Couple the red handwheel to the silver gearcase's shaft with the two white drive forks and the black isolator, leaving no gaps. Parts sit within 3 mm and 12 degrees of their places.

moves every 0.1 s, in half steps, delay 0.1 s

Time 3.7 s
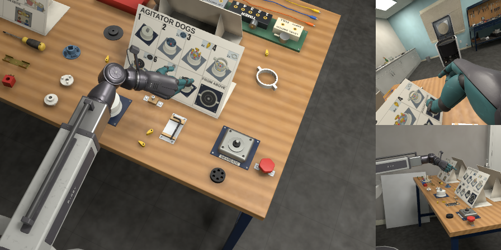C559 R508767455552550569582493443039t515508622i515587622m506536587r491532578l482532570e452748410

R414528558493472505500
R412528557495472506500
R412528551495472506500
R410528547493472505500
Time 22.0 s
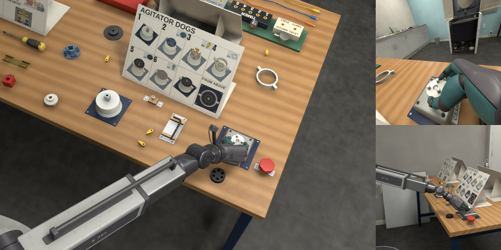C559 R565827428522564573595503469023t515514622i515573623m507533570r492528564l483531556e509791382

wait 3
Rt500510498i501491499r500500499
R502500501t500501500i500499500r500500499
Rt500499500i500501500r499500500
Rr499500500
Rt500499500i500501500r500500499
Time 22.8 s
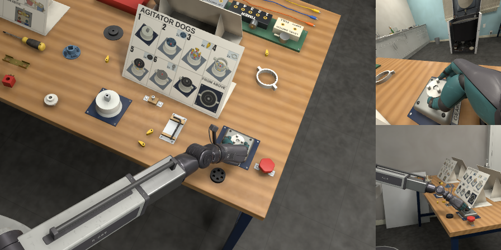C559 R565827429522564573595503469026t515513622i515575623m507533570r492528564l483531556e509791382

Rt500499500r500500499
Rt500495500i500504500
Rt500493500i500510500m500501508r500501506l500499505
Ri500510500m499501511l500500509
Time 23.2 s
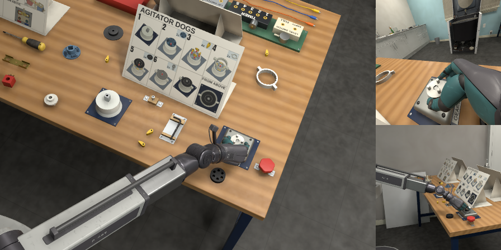C559 R565827429522564573595503469030t515510622i515577623m507533570r492528564l483531556e509791382

Rt500498500m499502511r499503507l500500508
Rt500502500i500503500m499503508r499502507l499501508
R500490494t500500499i500503500m500502506r499501507
R495474485m500501503l500502505
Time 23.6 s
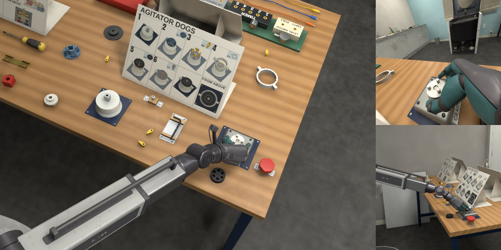C559 R565827429522564573595503469039t515507622i515586623m506535583r492531574l482531566e509791382

R488460471500506500500t500499500m500501503r500501502l500501502
R477456459498516499500i500501500l500501502
R462466449497526500500
R453484441497534500500
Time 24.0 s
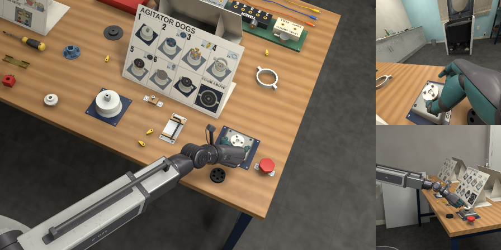C559 R561819421528565571592502462042t515506622i515588622m506536586r492532578l482532569e504784378

R447502439497536500500
R445518441497538500500
R444528442496538502500
R444534445496538502500
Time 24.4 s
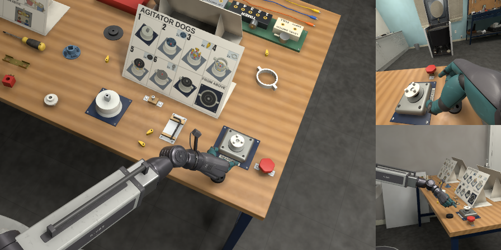C559 R551820408545566560579502439042t515506622i515589622m506536587r492532578l482532570e490783375

R448534450497536500500
R454534456497534500500
R463528463496528502500
R472522474496520502500
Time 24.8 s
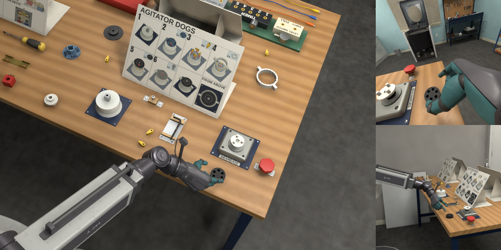C559 R540827396559567546561501421042t515506622i515589622m506536587r492532578l482532570e478788375

R485514484497512500500
R494508495
R498504499
hold
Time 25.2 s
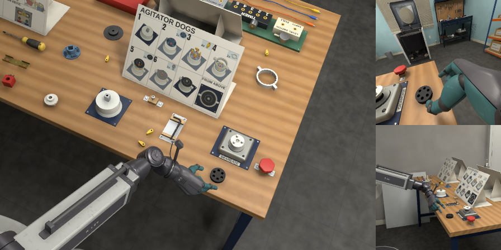C559 R537829393562567541555499417042t515506622i515589622m506536587r492532578l482532570e474790376

hold
R513512509
R523522517502500501500
R532530522
R535534524
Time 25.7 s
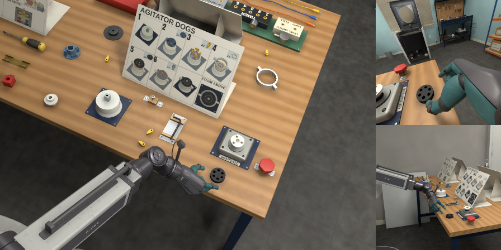C559 R539831395562567541555500417042t515506622i515589622m506536587r492532578l482532570e477792377

R532532522
R525526516t500501500i500498500
R519520511t500504500i500495501
R513514509i500494501
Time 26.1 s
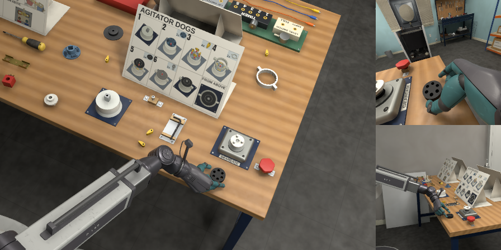C559 R546838399561567541555500417041t515506622i515588622m506536587r492532578l482532570e483798382

R509506505i500493501
hold
Rt500501500
Rt500501500
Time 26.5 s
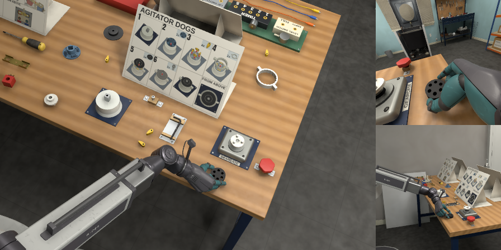C559 R547840400561567541555500417033t515510622i515580623m506536587r492532578l482532570e485799383

Rt500502500
Rt500505500
Rt500506500i500505500
hold
Rt500504500
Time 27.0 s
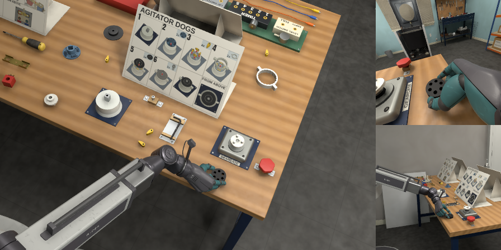C559 R547840400561567541555500417030t515515622i515582623m506536587r492532578l482532570e485799383

hold
hold
Rt500502500
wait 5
Rt500499499i500497500
Rt500505498i500491500m500499497r500499497l501500499
Rt501511497i501485500m500498496r500499496l502499496
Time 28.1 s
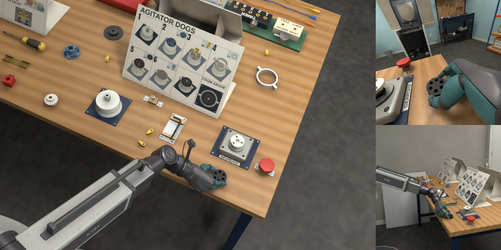C559 R547840400561567541555500417028t515517622i516583623m506536587r492532578l482532570e485799383

Rt501513498i501486500m500498496r500499496
Rt501515497i501485499m500498496r500499496l502499496
Rm500498496r500499496l501499496
R500498500i500487499m501499496r500499496l501499496
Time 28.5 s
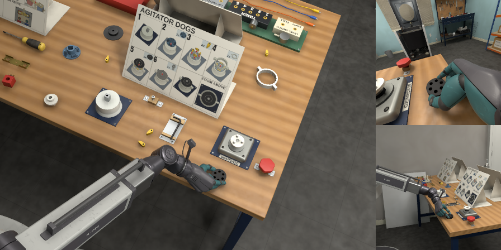C559 R547840400561567541555500417023t515518622i516579623m506534582r492530574l483531565e485799383

R502484501m501499496r500499496l501499496
R503464503m500499496r500499496l501500497
R508442512499494502500m500499496r500499496l501500497
R516428521499486502500m500499496r500499496
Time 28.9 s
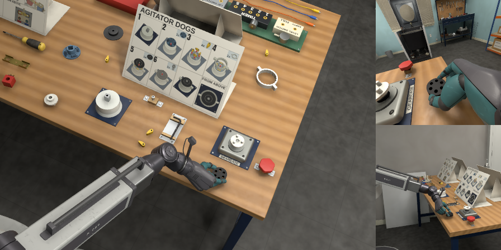C559 R548834401561568541556500417022t515519622i515579623m507532577r492529569l484530560e485796383

R524426534500480500500m500499496r500499496l500501498
R531434544498478499500
R534454550498478499500m500500497r500500497l500501499
R532476548500482497500
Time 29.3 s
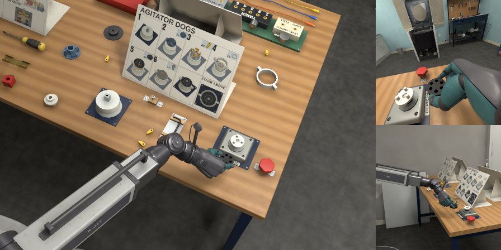C559 R553819409554569548567499426021t515519622i515579623m507531572r492528566l483531557e488783384

R527492539501486498500
R519500527501490498500m500501499r499501498
R510500513
hold
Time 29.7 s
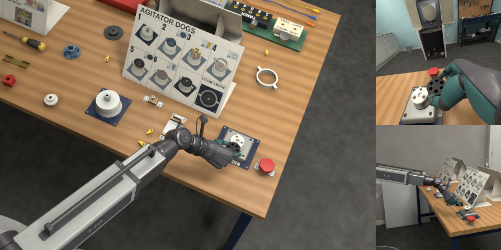C559 R557818416550568553574499432022t515519622i515579623m507532570r492529564l483531557e494781388

hold
hold
R510502519
R522502539
R527504549500498497500
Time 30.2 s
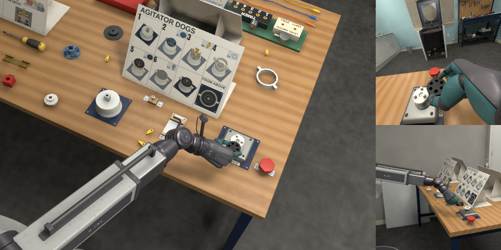C559 R558818418550568554574499432022t515519622i515579623m507533570r492529564l483531556e495781389

R525508548
R520510538
R513508524
R507504511t500513497i502487499
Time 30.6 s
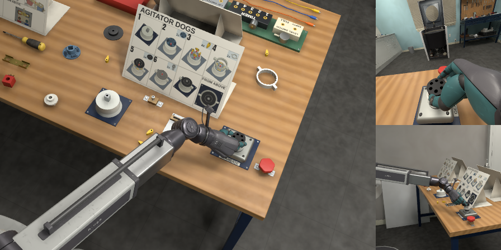C559 R563819428551567554574498433022t515519622i515579623m507533570r492529564l483531556e500783399

hold
hold
hold
hold
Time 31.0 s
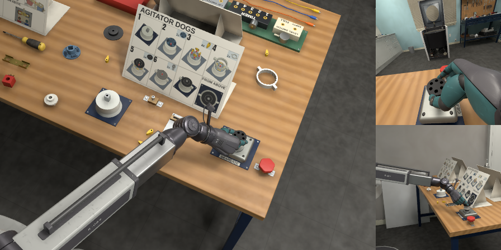C559 R564820429551567554574498433022t514519621i516579623m507533570r492529564l483531556e501784400

hold
R502502501
R502506501
R500510500
R500510500
R502510501
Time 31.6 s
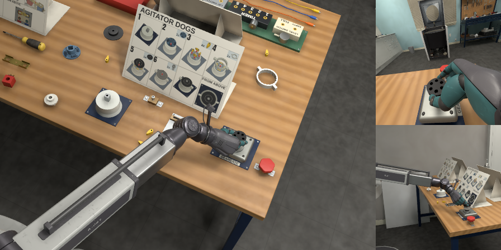C559 R564821429551567554574498433022t514519621i516579623m507533570r492529564l483531556e501785400

R502512501
R502512501
R500512500
R501508498
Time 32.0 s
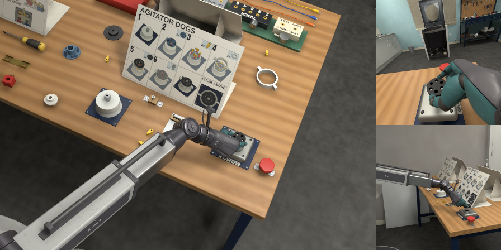C559 R564823429551567554574498433022t514519621i516579623m507533570r492529564l483531556e501787400

R501504498
hold
hold
R502502501t500509498i500491500r500500499
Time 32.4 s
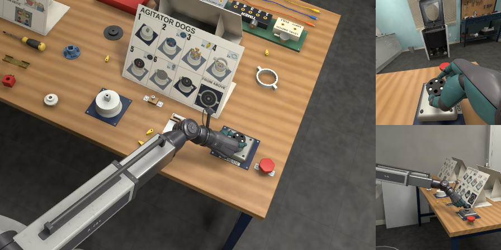C559 R564824429551567554574498433023t515518622i516580623m507533570r492529564l483531556e501788400

R502500501t500502500i500498500
Rt500499500i501500500r499500500
Ri501500500r499500500
Rt500499500r500500499
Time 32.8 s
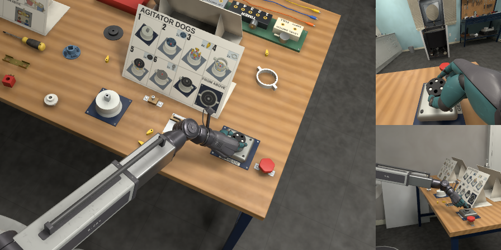C559 R564824429551567554574498433025t515517622i516582623m507533570r492529565l483531556e501788400

Ri500501500r500500499
Rt500497500i500503500
Rt499491500i499507499m500501507r500500503l500500505
Rt500491500i499507499m500501511r500501507
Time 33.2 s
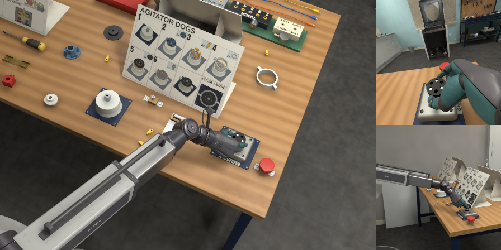C559 R564824429551567554574498433029t515515622i516584623m507533570r492529565l483531557e501788400

Ri499504499m500502511r500501505l500500509
Ri500501500m499503508r500500503l500500505
Rt500499500m499502506r500501503l500500506
Rm500502505r500501503
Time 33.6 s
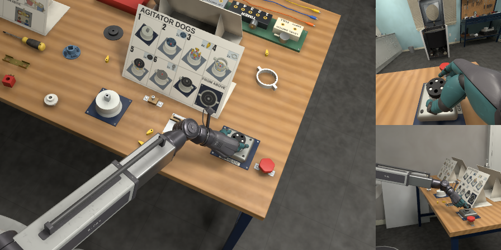C559 R564824429551567554574498433040t515507622i515589622m506535583r492529572l482531564e501788400

Rm500501503r499501503l500500504
Rr499501503l500501502
Rr499501503l500501502
R501500498l500501502
R495484493r500500501l500501502
R485464487
